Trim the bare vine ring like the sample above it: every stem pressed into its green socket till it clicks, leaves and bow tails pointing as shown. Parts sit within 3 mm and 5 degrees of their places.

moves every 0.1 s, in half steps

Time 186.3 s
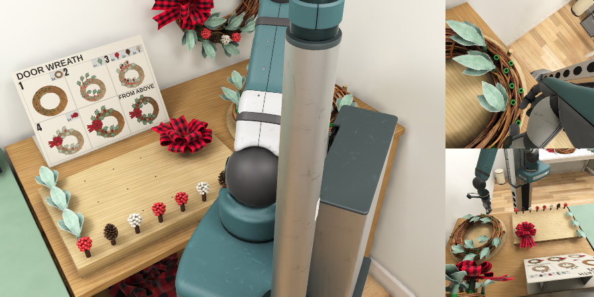C540 R542705544463580548549560437020t517521607i518567607m506543574e528589469

R469488478500486500500t501505499
R464494474500486500500t500504500
R464496474500484500500t499502500i500497499
R460498471497482500500t500509497i501490496m500500497
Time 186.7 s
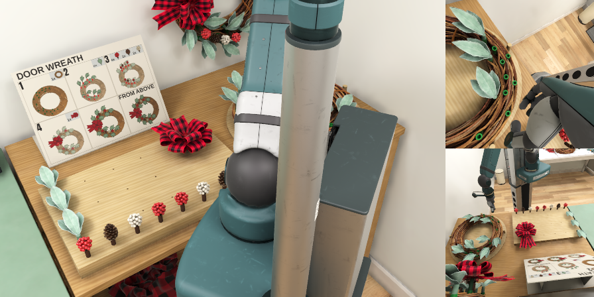C540 R533703538457580543557560444014t517526606i518565607m506543574e525584465

R453500463497478500500t500502499i500498499m500500499
R436500451500470500500t500500501i499503501m500500501
R420500440500464500500
R409500434500460500500
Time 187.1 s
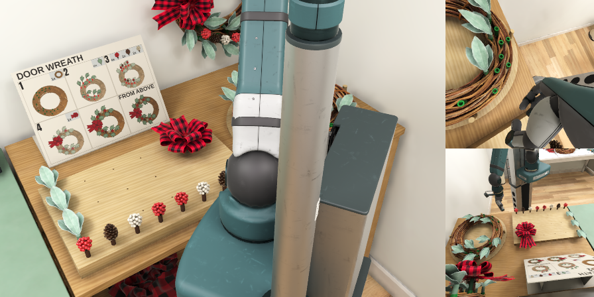C540 R518703526448580531569560459012t517527606i517566607m506543574e519579460

R404500431500458500500
R407500430500458500500
R407500430498458499500
R404500428498458499500
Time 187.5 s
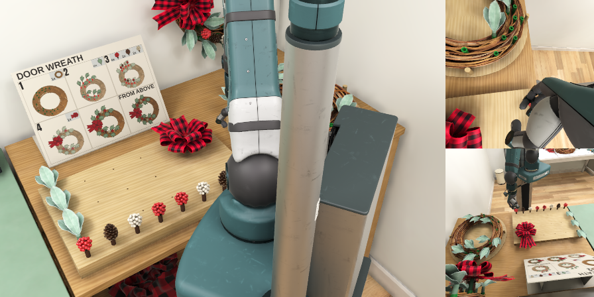C540 R496703510441580513578560483013t517527606i517567607m506543574e510573453

R403500430500458500500
R404500431500456500500
R403500430498456499500
R402500431498458499500
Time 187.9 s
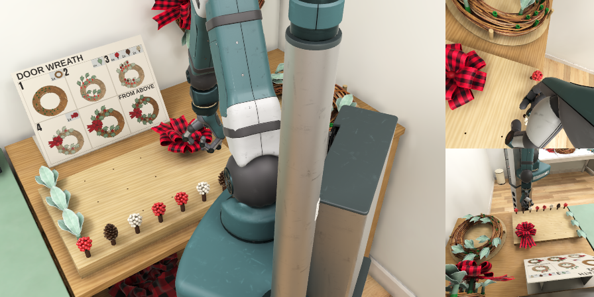C540 R475703493440580493579560509013t517527606i517567607m506543574e501570446

R402500431500458500500
R402500431500458500500
R400500430500456500500
R400500430500456500500
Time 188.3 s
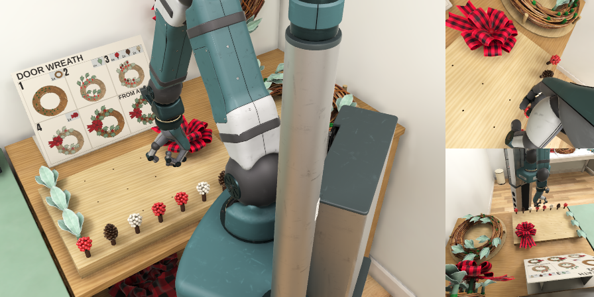C540 R453703477446580474572560534013t517527606i517567607m506543574e491569439

R400500430500458500500
R400500430500458500500
R400500430500458500500
R397498431500456500500
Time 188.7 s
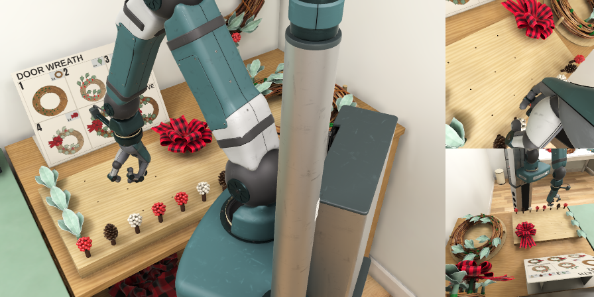C540 R432703461457580458558560555013t517527606i517567607m506543574e481571434

R399500432500458500500
R404506435500462500500
R412514441500464500500
R432538454500472500500
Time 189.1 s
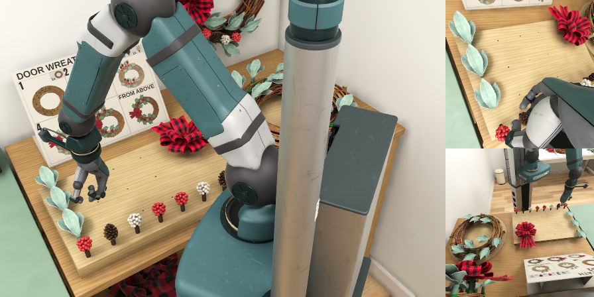C540 R413706446471580447540560569013t517527606i517567607m506543574e469575429

R453558469502480501500
R473558486500490503500
R491546496
R499526502
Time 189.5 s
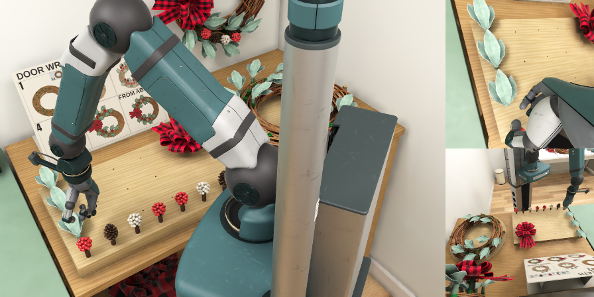C540 R408717443474580446535560572013t517527606i517567607m506543574e459583430

hold
R500500500500500500500
R500500500
Rt501502504
Rt501515504
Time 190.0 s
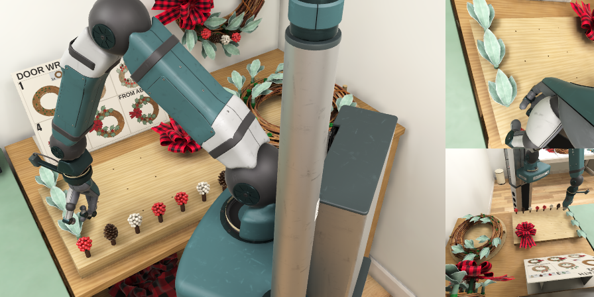C540 R408717443474580446535560572012t517528608i517567607m506543574e459584430

Rt501515504
Rt501512503
Rt500505503
Rt500501504
Rt499499504
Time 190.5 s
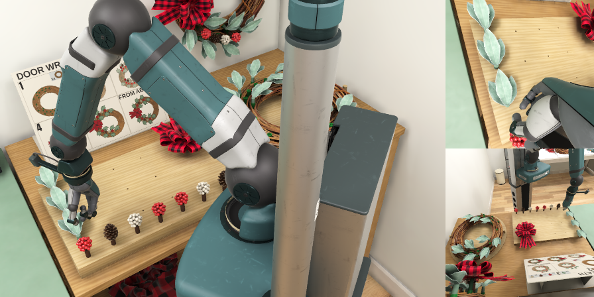C540 R408717443474580446535560572002t516538619i517567607m506543574e459584430

Rt499498504
Rt499497504
Rt499497503
Rt499497503
Rt500498503
Rt500498502
R500504500t500498502
R500524500t499498502
R500544500t499498502
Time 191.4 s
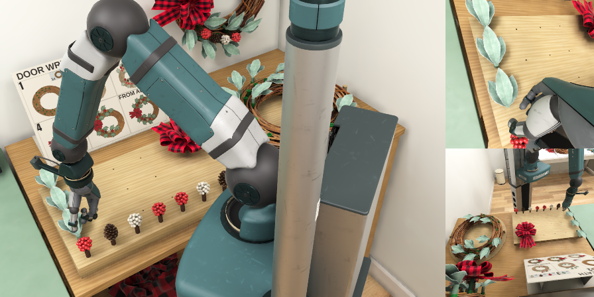C540 R408721443474580446535560572005t516535623i517567607m506543574e457585431

R500550500t499498501
R500546500t500498501
R495532504t500498501
R489518505
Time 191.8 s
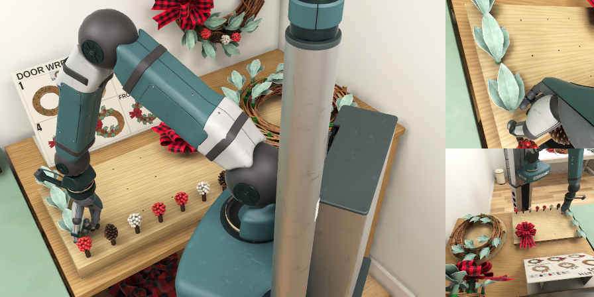C540 R407729444474580446535560572007t515532624i517567607m506543574e452592433

R484508501t500499501
R483502500
R490500500
hold
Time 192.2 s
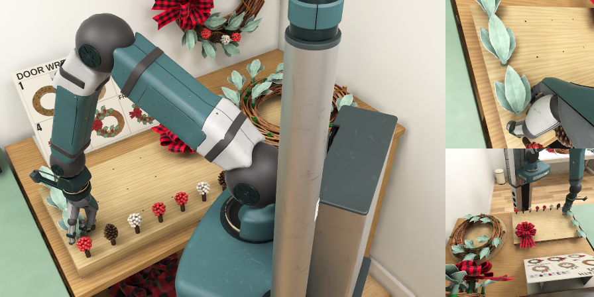C540 R405730444474580446535560572008t515532625i517567607m506543574e450593433

hold
Rt500488500
Rt500503500
Rt502521495
hold
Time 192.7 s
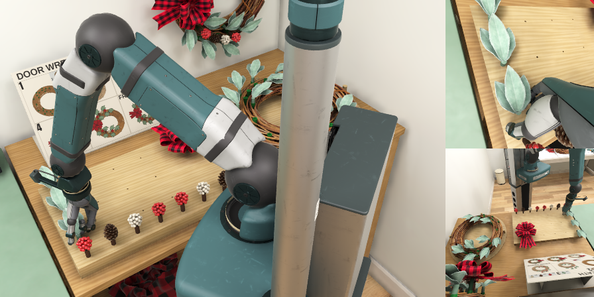C540 R405730444474580446535560572006t516533624i517567607m506543574e450593433

hold
hold
Rt502510495
hold
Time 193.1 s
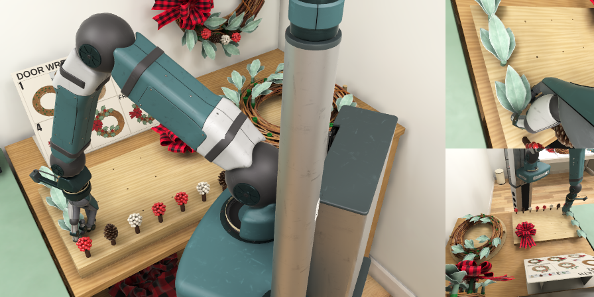C540 R405730444474580446535560572000t516547621i517567607m506543574e451593433

hold
R498494499
R498484499t502509495
R498472499t502509495
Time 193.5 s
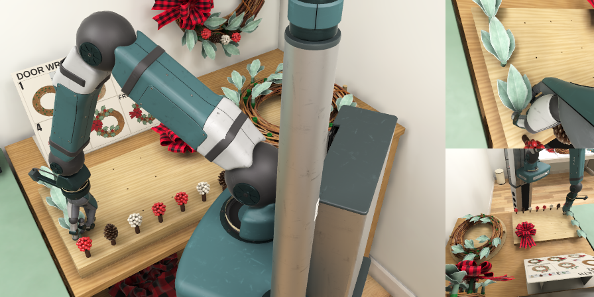C540 R404728443474580446535560572000t517549620i517569607m506543574e451592433

R500462500
R500462500
R500462497500500500500
R500446497
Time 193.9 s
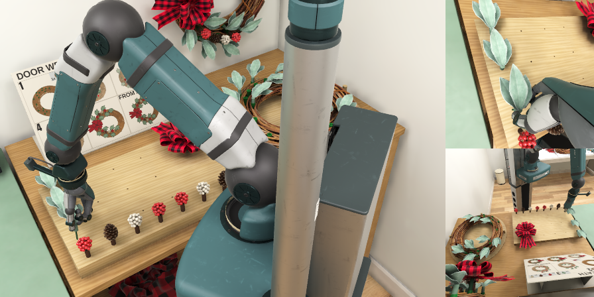C540 R404719443474580446535560572000t517549620i517570608m506543574e455587431

R502426501
R514414508500504500500
R529416514500510500500
R553434529500520500500
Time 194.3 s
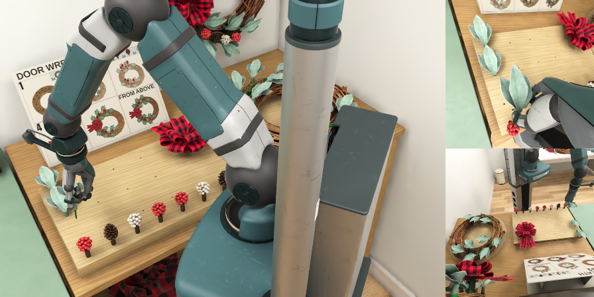C540 R409701446470580448539560570000t517550619i517570608m506543574e467576427

R577458541498528499500
R592480550498532499500
R600494553500536500500
R606500555500540500500
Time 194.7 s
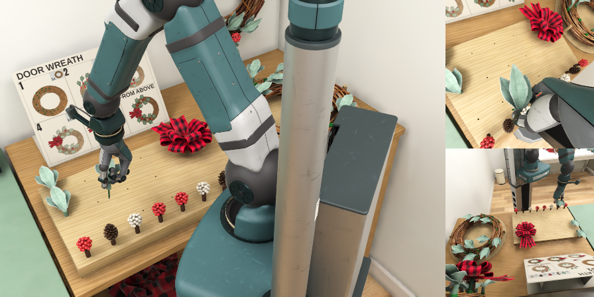C540 R429697457458580457555560558000t517550619i517570608m506543574e481569428

R609502557498540499500
R611502558498540499500
R611502558500540500500
R611502558500542500500
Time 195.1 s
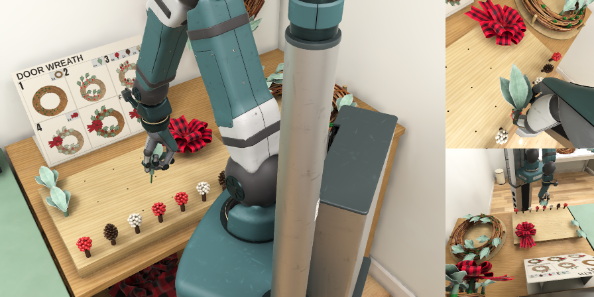C540 R453697470447580472570560538000t517550619i517570608m506543574e492566430

R611502558500542500500
R611502558500542500500
R611502558500542500500
R608502559500540500500
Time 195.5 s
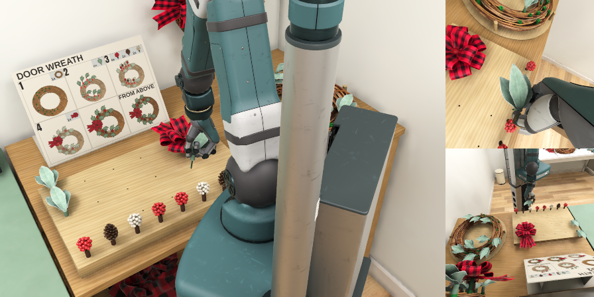C540 R477697483441580490579560514000t517550619i517570608m506543574e502565433

R608502559500540500500
R610502560500542500500
R611502558500542500500
R609502557500542500500
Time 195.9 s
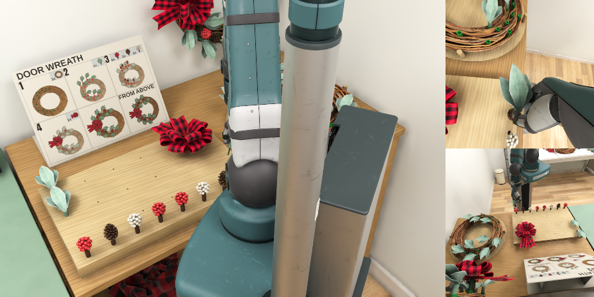C540 R501697496440580508579560489000t518550619i517570608m506543574e510566439

R608502559500542500500
R608502559500542500500
R609502561500542500500
R607502560500542500500
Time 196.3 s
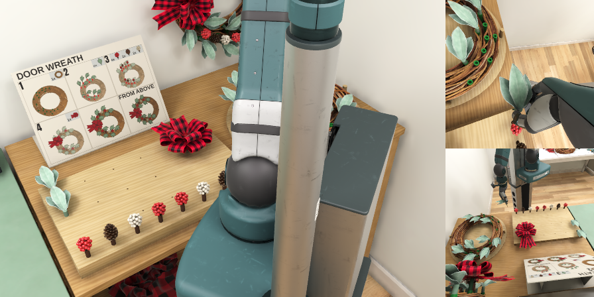C540 R525697510446580525572560465000t518550619i517570608m506543574e519570446

R608502559503542500500
R608502559503542500500
R607502560500542500500
R607504560500542500500
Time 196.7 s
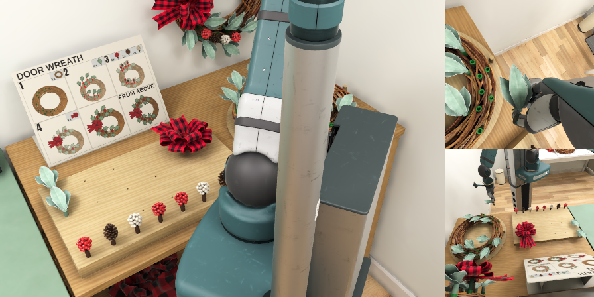C540 R549697523456580541557560444000t518550619i517570608m506543574e529576454

R605504559501540498500
R597504553503538500500
R585512547501534498500
R563536539501526498500
